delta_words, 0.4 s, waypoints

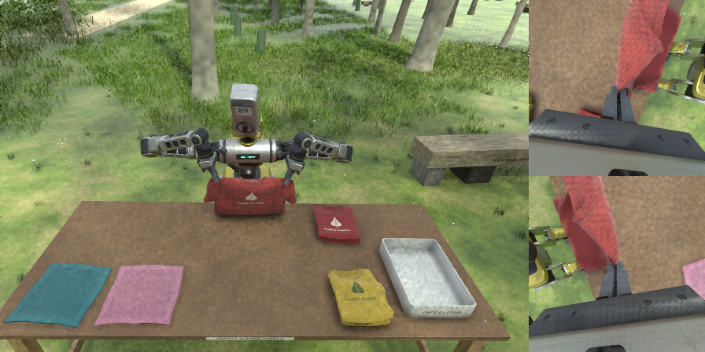R -191 797 1193, 29 96 -5, -6 -3 -100, 3. L 114 808 1202, -29 96 -5, -9 3 100, 4. Base. Camera 1803, 1 54 84, 100 -2 0

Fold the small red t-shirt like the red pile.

R right 1 down 52 near 53 tipaway 1 cw 2 tipleft 2 close 3 L right 1 down 49 near 50 tipaway 1 ccw 2 tipright 2 open 2
